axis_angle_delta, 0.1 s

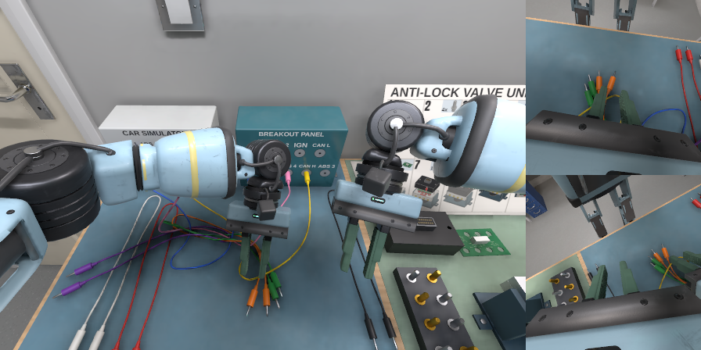R 361 -143 146, -63 21 -75, 31 95 0, 23. L 396 18 53, -65 11 -75, 17 98 0, 23. Base. Head 0 46. Camera 194 0 514, 70 0 -72, 0 -100 0

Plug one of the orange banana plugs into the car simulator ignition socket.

right position: 0.0 0.0 0.0
left position: 0.4 0.0 -0.1; rotation: 0.43 -0.90 -0.08 0.2
base: 0.0 0.0 0.0
